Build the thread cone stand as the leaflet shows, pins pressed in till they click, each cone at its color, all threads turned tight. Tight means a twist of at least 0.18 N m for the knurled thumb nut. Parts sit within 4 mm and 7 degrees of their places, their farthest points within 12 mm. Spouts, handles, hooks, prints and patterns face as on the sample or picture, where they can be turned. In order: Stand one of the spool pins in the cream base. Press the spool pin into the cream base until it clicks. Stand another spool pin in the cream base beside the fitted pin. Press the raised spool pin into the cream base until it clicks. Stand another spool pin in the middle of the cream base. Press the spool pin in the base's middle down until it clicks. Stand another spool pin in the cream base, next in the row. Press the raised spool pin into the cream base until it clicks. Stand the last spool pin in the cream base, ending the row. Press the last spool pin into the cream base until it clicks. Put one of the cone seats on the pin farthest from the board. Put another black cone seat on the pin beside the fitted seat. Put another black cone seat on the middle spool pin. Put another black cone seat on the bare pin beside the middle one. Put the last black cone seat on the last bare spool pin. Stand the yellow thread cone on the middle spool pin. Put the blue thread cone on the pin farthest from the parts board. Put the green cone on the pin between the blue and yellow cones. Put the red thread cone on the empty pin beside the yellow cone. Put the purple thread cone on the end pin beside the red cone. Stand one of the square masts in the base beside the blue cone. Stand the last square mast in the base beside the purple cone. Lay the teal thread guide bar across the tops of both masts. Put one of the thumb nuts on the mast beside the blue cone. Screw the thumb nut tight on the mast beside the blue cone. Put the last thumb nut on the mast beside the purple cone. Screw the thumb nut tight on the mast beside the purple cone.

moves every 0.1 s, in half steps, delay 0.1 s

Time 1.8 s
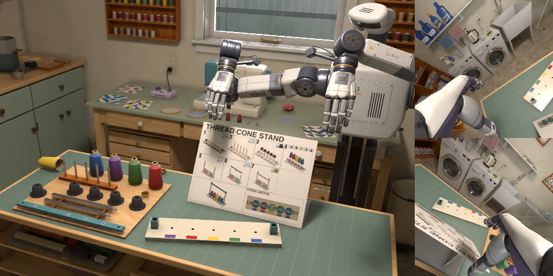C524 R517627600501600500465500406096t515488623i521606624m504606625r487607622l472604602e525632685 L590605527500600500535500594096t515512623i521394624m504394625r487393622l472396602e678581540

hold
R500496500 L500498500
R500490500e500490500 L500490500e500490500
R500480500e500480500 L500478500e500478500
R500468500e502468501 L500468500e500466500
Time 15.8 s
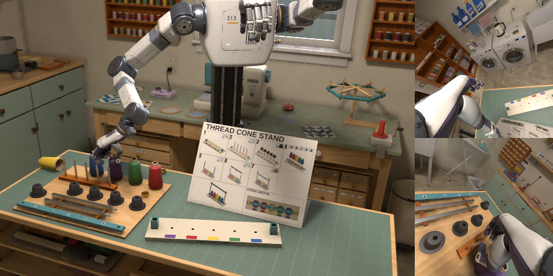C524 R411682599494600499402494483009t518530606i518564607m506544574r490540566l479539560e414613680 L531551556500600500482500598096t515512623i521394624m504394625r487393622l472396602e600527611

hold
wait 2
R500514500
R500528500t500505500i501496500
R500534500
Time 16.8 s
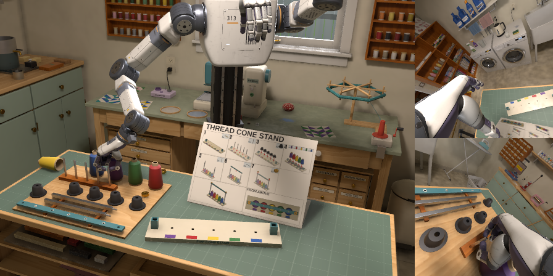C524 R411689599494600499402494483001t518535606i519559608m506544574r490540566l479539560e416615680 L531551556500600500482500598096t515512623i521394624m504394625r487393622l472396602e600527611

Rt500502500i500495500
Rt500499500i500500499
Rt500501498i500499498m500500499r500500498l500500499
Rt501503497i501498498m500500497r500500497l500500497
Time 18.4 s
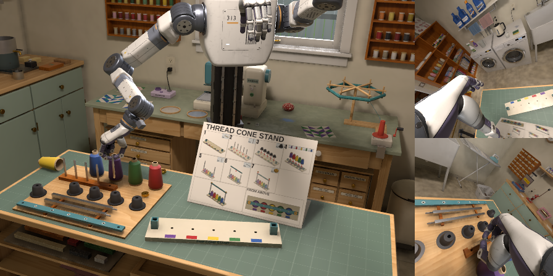C524 R419673591494600497407493464000t517536606i519555608m506545565r490541558l478541553e410609676 L531551556500600500482500598096t515512623i521394624m504394625r487393622l472396602e600527611

R580470432501462498500
R582474432500462500500
R586478434500464500500e523520439
R586482437500466500500e526520441
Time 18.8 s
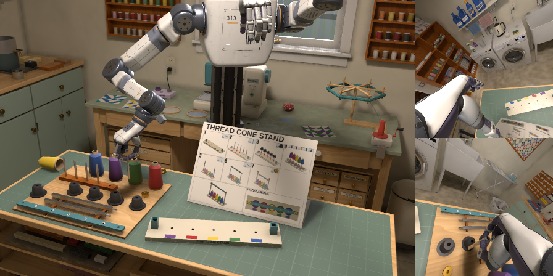C524 R436666576495600497421494439000t518536606i519555608m507545564r490542558l478541552e413613664 L531551556500600500482500598096t515512623i521394624m504394625r487393622l472396602e600527611

R589484441498466499500e531520444
R590486442498464499500
R592490443500464500500
R595490445500464500500
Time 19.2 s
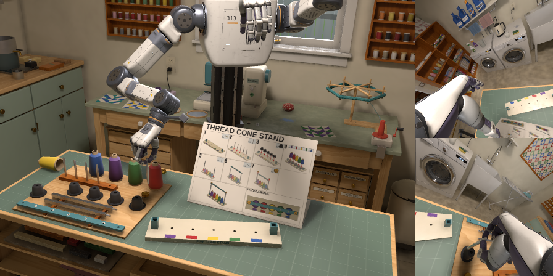C524 R455663563496600495439494421000t518536606i519555608m507545564r490542558l478541552e420617651 L531551556500600500482500598096t515512623i521394624m504394625r487393622l472396602e600527611

R598492449498464499500
R598496452499466497500
R598500452499466497500
R598500456500464500500
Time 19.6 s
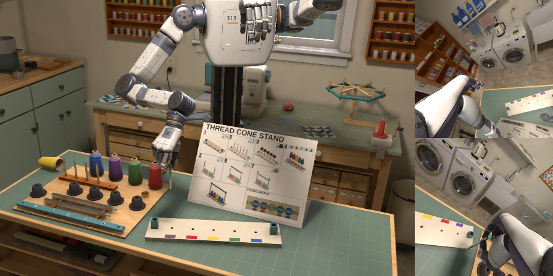C524 R476661551497600495462494408000t518536606i519555608m507545564r490542558l478541552e430621639 L531551556500600500482500598096t515512623i521394624m504394625r487393622l472396602e600527611

R600504460500464500500e549502451
R600506463498466499500e550500452
R602510464498464499500
R603512467500464500500
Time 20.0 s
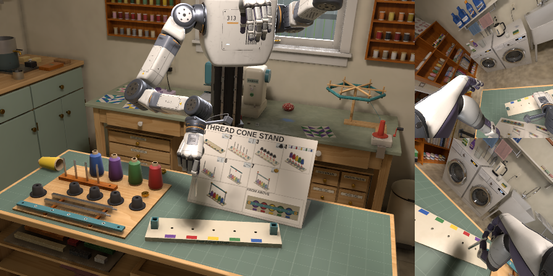C524 R497662542499600494488494401000t518536606i519555608m507545564r490542558l478541552e442622628 L531551556500600500482500598096t515512623i521394624m504394625r487393622l472396602e600527611

R603518469500464500500
R603522474499464497500
R602530475499464497500
R595538478498464499500
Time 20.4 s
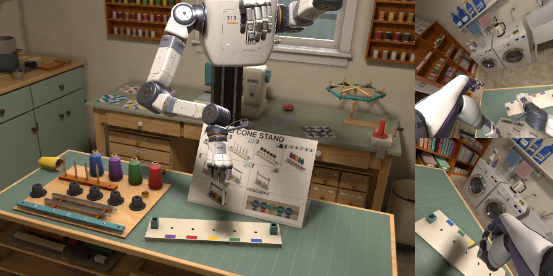C524 R520666535500600494515494401000t518536606i519555608m507545564r490542558l478541552e455622619 L531551556500600500482500598096t515512623i521394624m504394625r487393622l472396602e600527611

R587550483500466500500
R575556487501468498500
R553556492499474497500
R529552495498482499500
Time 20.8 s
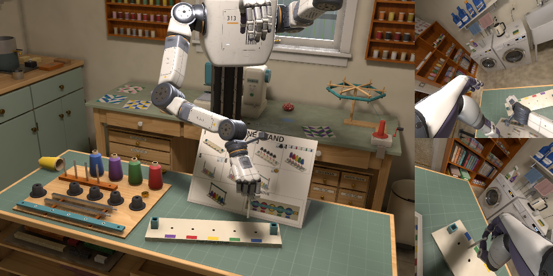C524 R539676531502600495540495408000t518536606i519555608m507545564r490542558l478541552e469620613 L531551556500600500482500598096t515512623i521394624m504394625r487393622l472396602e600527611

R513540499498488499500
R504528500
R499514502500498500500
hold
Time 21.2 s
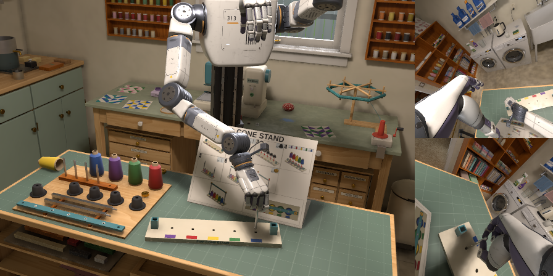C524 R543684530503600494549494413000t518536606i519555608m507545564r490542558l478541552e474620612 L531551556500600500482500598096t515512623i521394624m504394625r487393622l472396602e600527611

hold
hold
hold
hold
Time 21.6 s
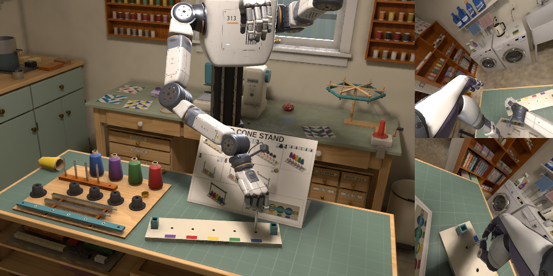C524 R543685530503600495549494413000t518536606i519555608m507545564r490542558l478541552e474620612 L531551556500600500482500598096t515512623i521394624m504394625r487393622l472396602e600527611

hold
R503502499
R504506498
R506506499
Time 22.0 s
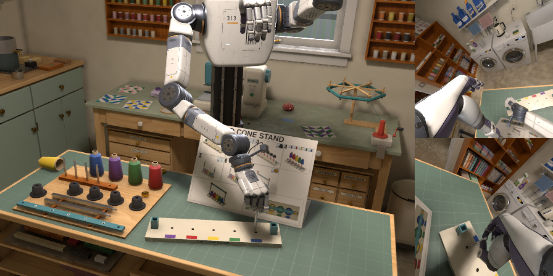C524 R543685530503600495549494413000t518536606i519555608m507545564r490542558l478541552e474620612 L531551556500600500482500598096t515512623i521394624m504394625r487393622l472396602e600527611

R503506499
R503504499
R502504501
R500506500
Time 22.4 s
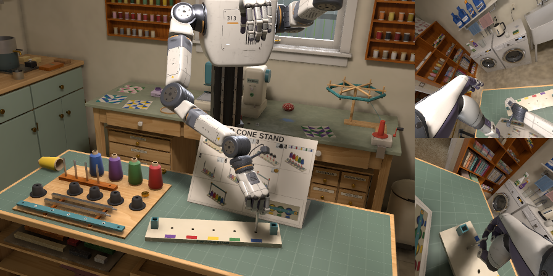C524 R544686530503600495549494413000t518536606i519555608m507545564r490542558l478541552e476620612 L531551556500600500482500598096t515512623i521394624m504394625r487393622l472396602e600527611

R500510500
hold
hold
hold
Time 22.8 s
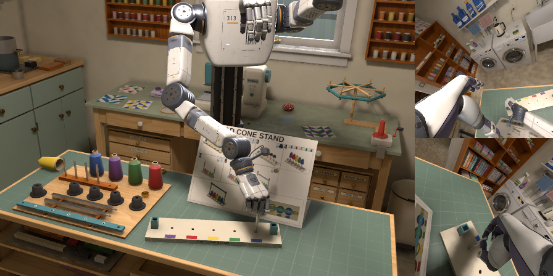C524 R544688530503600495549494413000t518536606i519555608m507545564r490542558l478541552e477620612 L531551556500600500482500598096t515512623i521394624m504394625r487393622l472396602e600527611

R496502502t501505498i501494497r500501499
R495504504t501506497m500500499
R496506502t501507497r500501499l500500499
R499508502i501493496
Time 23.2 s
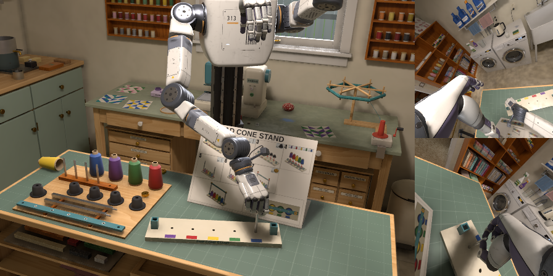C524 R544688530503600494549494413000t518536606i519554607m507545564r490542557l478542552e476620613 L531551556500600500482500598096t515512623i521394624m504394625r487393622l472396602e600527611

R499508502
Rt500505498i501495497
R498502499t500502499i500498499
R501500498t500499500i500501500
R501498498t500497500i500503500
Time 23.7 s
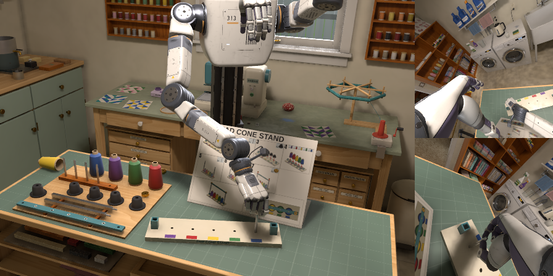C524 R543689530503600495549494413000t518536606i519555607m507545563r490543556l478541551e476621613 L531551556500600500482500598096t515512623i521394624m504394625r487393622l472396602e600527611

Rt500495500i499505500
Rt500491500i499511500m500499505r500498503l501499504
R500498500t500495501i499508501m500500506r500497504l500499503
R501490503502500501500t499498500i499504500m500500506r500498506l501498506e492494495
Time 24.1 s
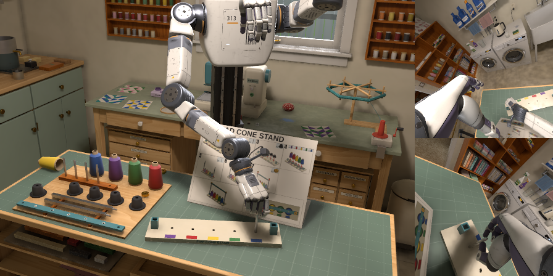C524 R543689530503600495549494413007t518530606i518561607m507544565r490542557l478541552e476621613 L531551556500600500482500598096t515512623i521394624m504394625r487393622l472396602e600527611

R503482509504500500500m500500506
R510486521506500502500r500500504l501499504
R516494534505500503500m500500503
R517500537505500503500r500500502
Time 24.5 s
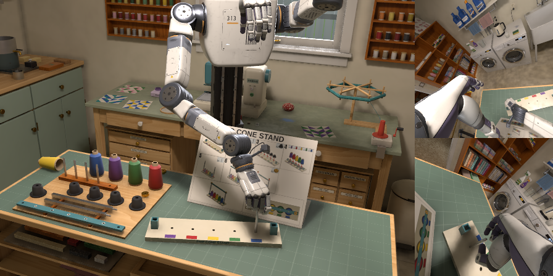C524 R544686532502600497549497413011t517528606i517565608m507544573r490540564l479539558e475620612 L531551556500600500482500598096t515512623i521394624m504394625r487393622l472396602e600527611

R514500530
R508500517502500501500r500500501
R503500507
hold
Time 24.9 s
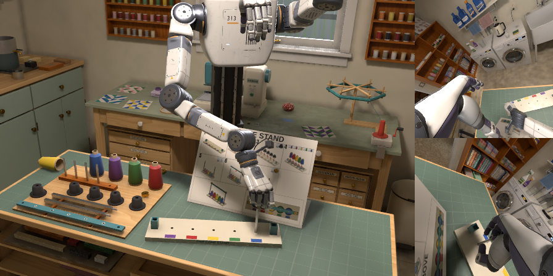C524 R547686539500600500549499413011t517528606i517565608m507544574r490540566l479539559e474622614 L531551556500600500482500598096t515512623i521394624m504394625r487393622l472396602e600527611

hold
hold
hold
R500506500t500501500i500499500
R502514501t501504499i501496499m500500498r500501498l500500499
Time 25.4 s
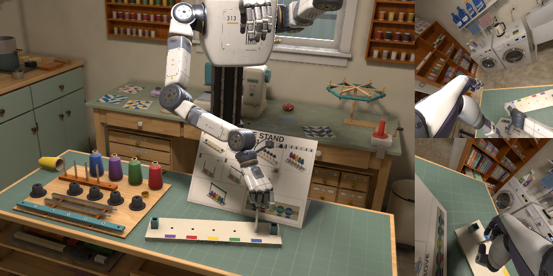C524 R547686539500600500549500413011t517528606i517565608m507544574r490540566l479539559e474622614 L531551556500600500482500598096t515512623i521394624m504394625r487393622l472396602e600527611

R502516501t500501500i500499500m499500500r500501500l500500501
R499516502t500503499i500497499m500500499r500500499l500500499
R499514502t500499501i500501501m500500502r500500501l500500501
R499514502
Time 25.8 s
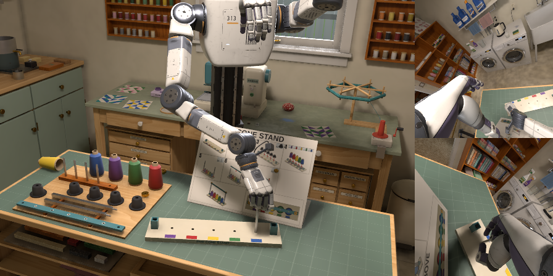C524 R547689539500600500549500413008t517531606i518563607m506544573r490541565l479539559e475623615 L531551556500600500482500598096t515512623i521394624m504394625r487393622l472396602e600527611

R498518503
R495522504r500500501
R495524504
R496524502
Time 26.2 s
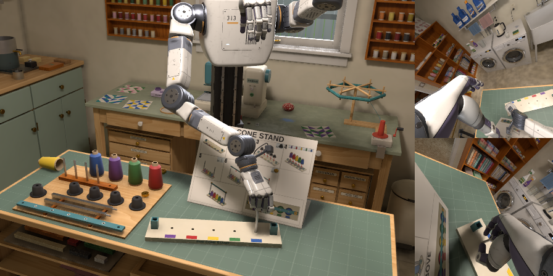C524 R547691539500600499549499413009t518530607i518564608m506544575r490541566l478539560e476623615 L531550556500600500482500598096t515512623i521394624m504394625r487393622l472396602e600527611

R495528504504500500500
R494532506r499499501
R491534506
hold
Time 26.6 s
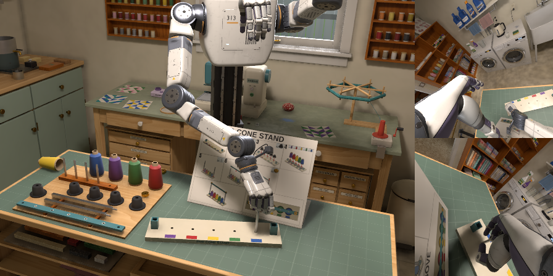C524 R548691539501600497549497413009t518530607i518564608m506544575r490540566l478539560e477623616 L531550557500600500482500598096t515512623i521394624m504394625r487393622l472396602e600527611

hold
hold
R493514503r500501501
R494494501
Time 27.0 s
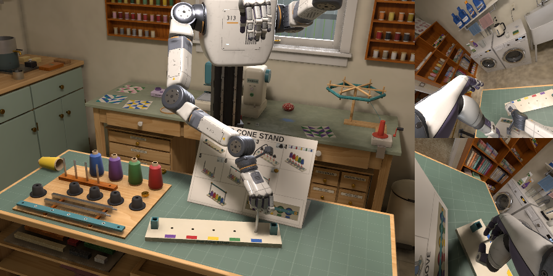C524 R548691539500600496549496413009t518530607i518564608m506544575r490539566l478539560e477623616 L531550557500600500482500598096t515512623i521394624m504394625r487393622l472396602e600527611

R495472497507506500500
R491450496503512499500r501500500
R467440503501522498500r500500499
R439442510500532500500r500500499e446504513
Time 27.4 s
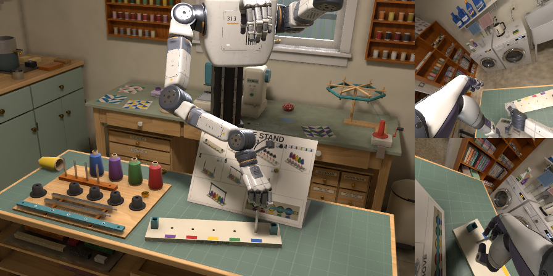C524 R546684539500600499544499410009t518530607i518564608m506544575r490540567l478539560e474623615 L531551555500600500482500598096t515512623i521394624m504394625r487393622l472396602e600527611

R416450512500536500500e435506520
R403458513500538500500e432506527
R395464515500538500500
R394468520499536502500
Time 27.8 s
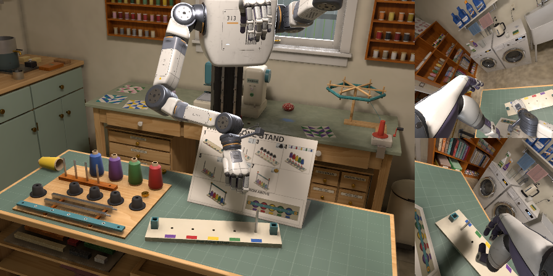C524 R527673542500600499518499402009t518530607i518564608m506544575r490540566l478539560e461625620 L531551556500600500482500598096t515512623i521394624m504394625r487393622l472396602e600527611

R395472522499532502500
R393474526499532502500
R392478527499530502500
R392482530500530500500e430488538
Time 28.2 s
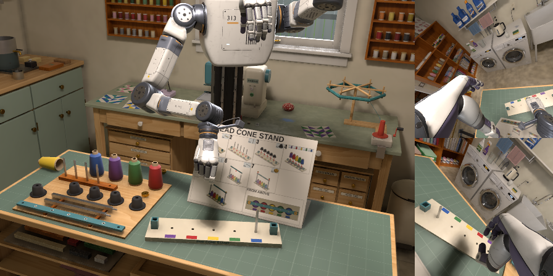C524 R504667547499600497493497400009t518530607i518564608m506544575r490540566l478539560e447625628 L531551556500600500482500598096t515512623i521394624m504394625r487393622l472396602e600527611

R394484531500528500500e431482541
R393486533499528502500e433480545
R396488535499526502500e436476547
R396490540500526500500e435472549
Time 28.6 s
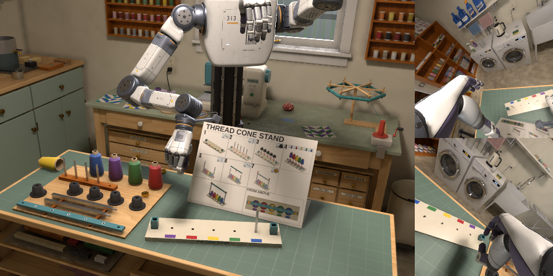C524 R481664554498600497472496404009t518530607i518564608m506544575r490540566l478539560e432622638 L531551556500600500482500598096t515512623i521394624m504394625r487393622l472396602e600527611

R396490542500524500500e436466551
R398494543500524500500e437460552
R399496546499522502500
R399498549499522502500
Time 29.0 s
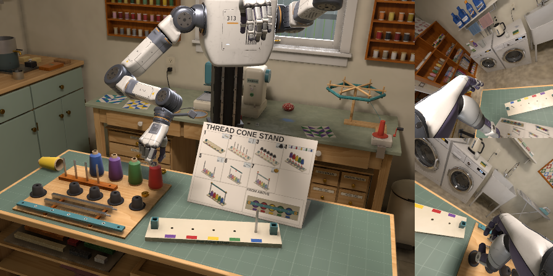C524 R459662564498600496455496411009t518530607i518564608m506544575r490540566l478539560e417614650 L531551556500600500482500598096t515512623i521394624m504394625r487393622l472396602e600527611

R402500551500522500500
R401502553500520500500
R402506556502520501500
R403508558501518503500e456420545
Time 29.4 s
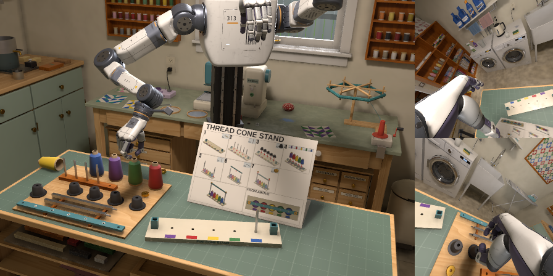C524 R437662575497600496442495419009t518530607i518564608m506544575r490540566l478539560e405602662 L531551556500600500482500598096t515512623i521394624m504394625r487393622l472396602e600527611

R406514561499518502500e465426551
R410518561500516500500e478446560
R411526564500516500500e493472569
R413534565500516500500e504490572
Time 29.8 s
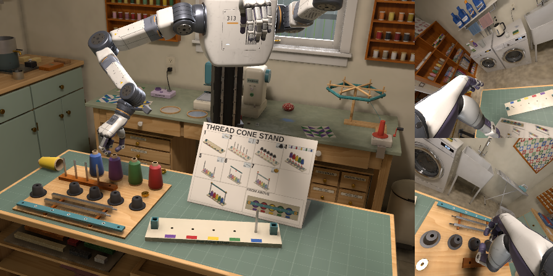C524 R417665588497600496432495427009t518530607i518564608m506544575r490540566l478539560e398587674 L531551556500600500482500598096t515512623i521394624m504394625r487393622l472396602e600527611

R419544562499514502500e511504564
R431552555501512503500e514512552
R451556539502510501500e514520530
R473552523500508500500e513526513
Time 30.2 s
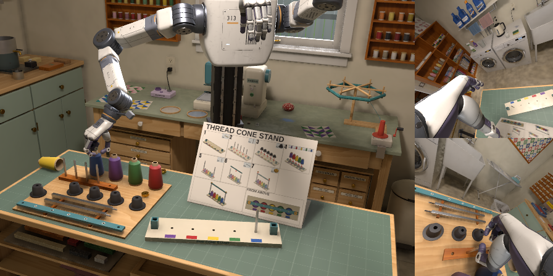C524 R401674601496600496425494434009t517530607i518564608m506544575r490540566l478539560e399586688 L531550556500600500482500598096t515512623i521394624m504394625r487393622l472396602e600527611

R487538508e509524504
R496526502e507518500
R499514502e504510498
Re502504497
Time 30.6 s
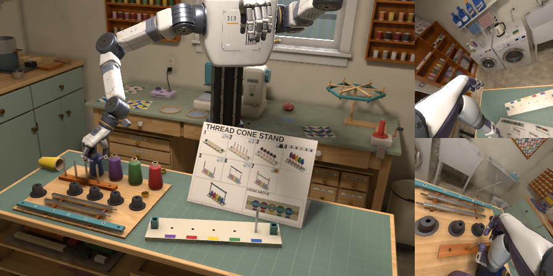C524 R399682602496600496424494436009t518530607i518564608m506544575r490540566l478539560e402591689 L531551556500600500482500598096t515512623i521394624m504394625r487393622l472396602e600527611

hold
hold
R500502500
hold
hold
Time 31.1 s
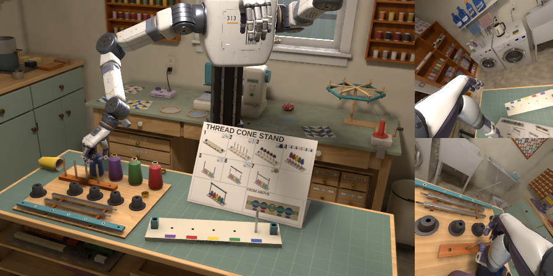C524 R399682603496600496424494436009t518530607i518564608m506544575r490540566l478539560e402591689 L531551556500600500482500598096t515512623i521394624m504394625r487393622l472396602e600527611

hold
R500514500500502500500
R500528500t500505500i500495500
R501532498
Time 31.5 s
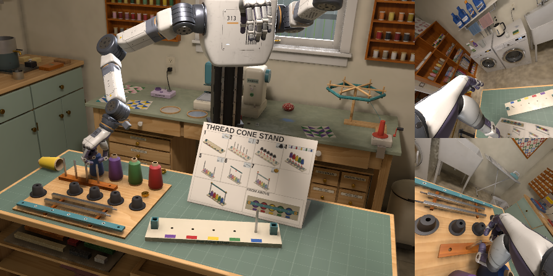C524 R398684603496600496423494436009t518530607i518564608m506544575r490540566l478539560e402592689 L531551556500600500482500598096t515512623i521394624m504394625r487393622l472396602e600527611

R501530498i500495500
R500518500t500502500i501495500
Ri501495500
R502500501t500502500i501494500
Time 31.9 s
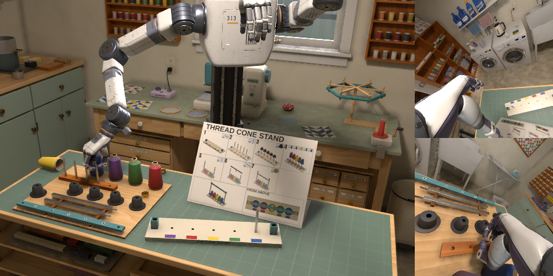C524 R398689603496600496423494436000t518535607i519557608m506544575r490540566l478539560e404597688 L531551556500600500482500598096t515512623i521394624m504394625r487393622l472396602e600527611

Rt500498499i500499499
Rt500501498i500498498m500500499r500500499l501500499
Rt500503497i500497497m500500497r500500497l501500497
Rt501503498
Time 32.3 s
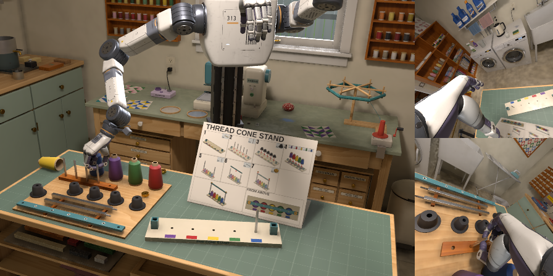C524 R399689603496600496423494436000t517534606i519555608m506544574r490540566l479539559e405597689 L531551556500600500482500598096t515512623i521394624m504394625r487393622l472396602e600527611

Rt501504499m500500497r500500497l501500497
Rm500500497r500500497
Ri500497499m500500497r500500497l500500498
R500496500t500501500i500498500m500500497r500500497l500501498
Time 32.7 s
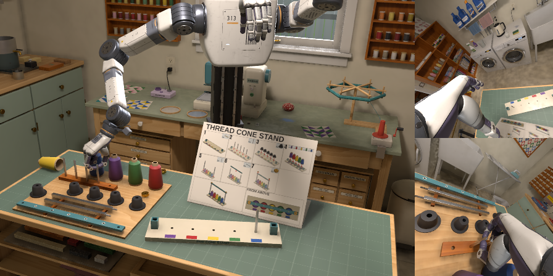C524 R399689603496600496423494436000t518536606i519554607m507544570r490540562l479539556e405597689 L531551556500600500482500598096t515512623i521394624m504394625r487393622l472396602e600527611

R500482500m500500497r500501498e489482498
R501466498500498500500m500500499
R509456494500494500500r500501500
R522454488500488500500
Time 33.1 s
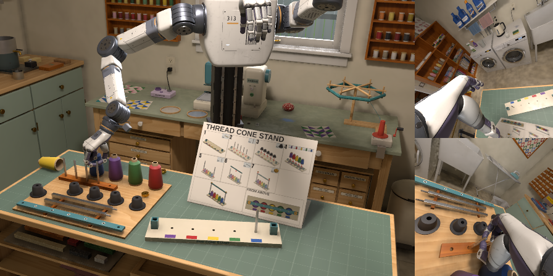C524 R399684602496600496424494436000t518535606i519554608m507544567r490541560l479540554e403594689 L531551556500600500482500598096t515512623i521394624m504394625r487393622l472396602e600527611

R551460473500480500500e486476481
R574468460500474500500e488488464
R586474451500474500500e493502452
R593480448500474500500e499514450
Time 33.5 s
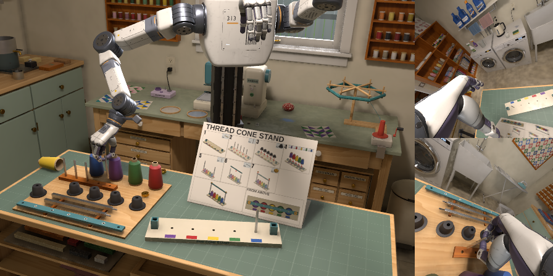C524 R411676596496600495435494425000t518535606i519554608m507544567r490541560l479540554e400589685 L531551556500600500482500598096t515512623i521394624m504394625r487393622l472396602e600527611

R593484448500476500500e505524448
R593484448500476500500
R592488450500476500500
R595490449501476498500
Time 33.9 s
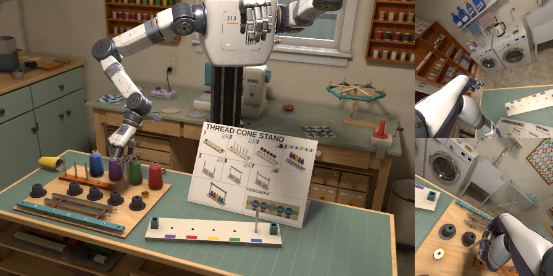C524 R431673584496600495449494414000t518535606i519554608m507544567r490541560l479540554e401594674 L531551556500600500482500598096t515512623i521394624m504394625r487393622l472396602e600527611

R593492448501478498500
R593492448498478499500
R593494448498478499500
R596496448500476500500
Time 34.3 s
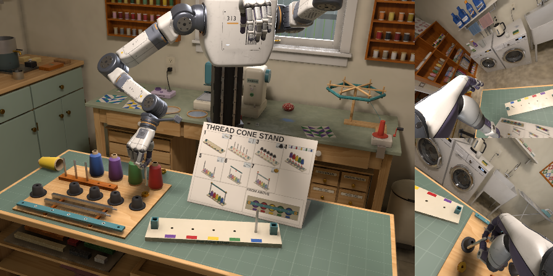C524 R451671573498600494465494407000t518535606i519554608m507544567r490541560l479540554e408606664 L531551556500600500482500598096t515512623i521394624m504394625r487393622l472396602e600527611

R593496448500476500500
R594498447498478499500
R593500448498478499500t500503499i501497499m500500501l500500501e554534442
R593502448500478500500
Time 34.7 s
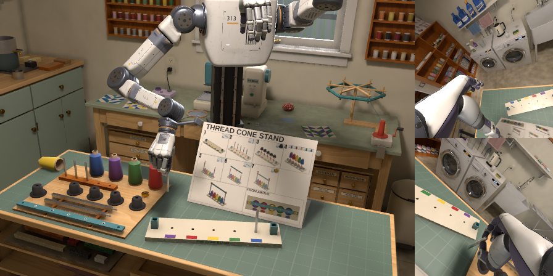C524 R472671561499600494481494402000t518535606i519554608m507544567r490541560l479540554e420617652 L531551556500600500482500598096t515512623i521394624m504394625r487393622l472396602e600527611

R593502448500478500500i501496498
R595504449499478497500t500504499m500500499l500500499
R593506448499476497500t500504498m500500498r500501499l500501499
R593510448500476500500t500505498i500496498m500500497r500501498l500501498
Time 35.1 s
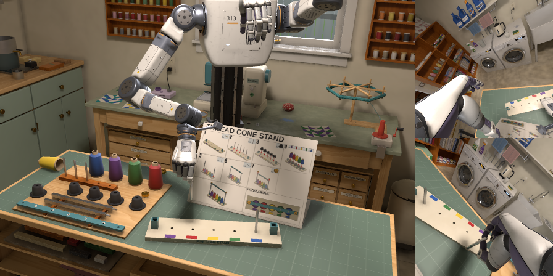C524 R492672550500600494498494400000t517535606i519554608m507544568r490541560l478540554e433623639 L531551556500600500482500598096t515512623i521394624m504394625r487393622l472396602e600527611

R593514448500476500500
R591518452500476500500t501504498m500501499
R589522451498476499500m500501499r499501499
R584528455498476499500
